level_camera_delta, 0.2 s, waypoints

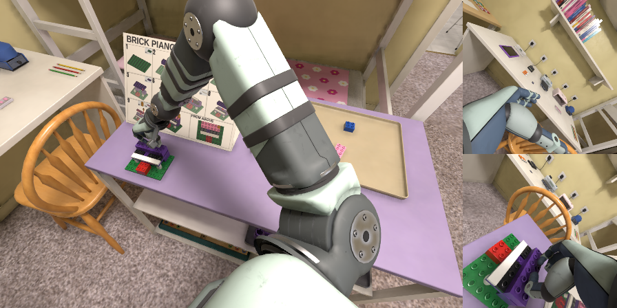R -252 524 431, 0 100 1, -93 -1 36, 9, tips 14 22 90, 15 51 91, 5 36 62, -8 34 55. L -505 332 37, -16 -9 98, 94 -31 12, 81, tips 13 10 103, 18 -89 104, 3 -89 105, -11 -90 102. Base. Head -47 53. Camera 589, 0 80 60, 100 0 0

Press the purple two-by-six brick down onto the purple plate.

R512501497499494499494t500504500i500495500m500500499r500500500 L500500500500500500500 B500500500 E501500
